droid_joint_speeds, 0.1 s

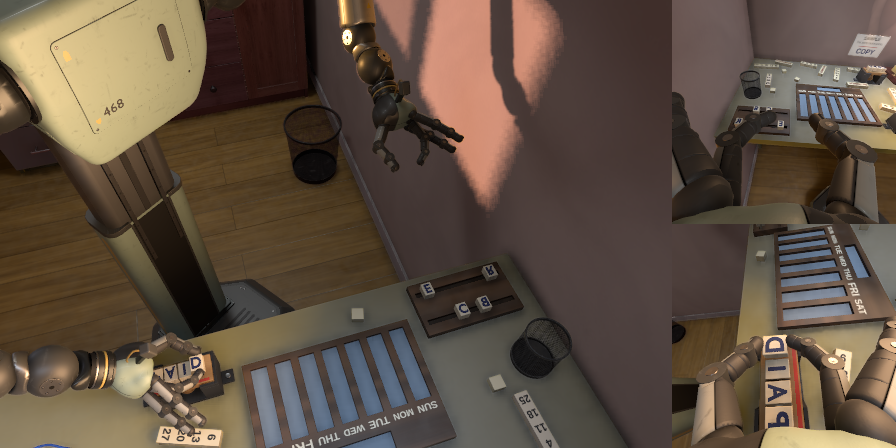R joints -39 40 10 121 -48 -5 114, 345 -213 117, 46 65 -60, 80 -60 -3, 24, tips 0 -33 145, 23 103 128, 0 9 147, -23 103 128. L joints -1 100 -61 125 37 10 154, 452 334 281, 78 -54 -31, -57 -82 -1, 38, tips 0 39 145, 23 -103 128, 0 -17 147, -23 -103 128. Torso joints 933. Base. Camera 743 -308 974, -36 48 -80, 80 60 0

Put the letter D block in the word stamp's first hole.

[0.05, -0.02, -0.05, -0.09, 0.01, 0.01, -0.06, 0.93, 0.000, 0.000, 0.000, 0.000, 0.000, 0.000, 0.000, 0.000, 0.000, 0.000, 0.000, 0.000, 0.00, 0.00, 0.01, 0.00, -0.01, 0.00, 0.00, 0.70, 0.000, 0.000, 0.000, 0.000, 0.000, 0.000, 0.000, 0.000, 0.000, 0.000, 0.000, 0.000, 0.000, 0.000, 0.000, 0.00]
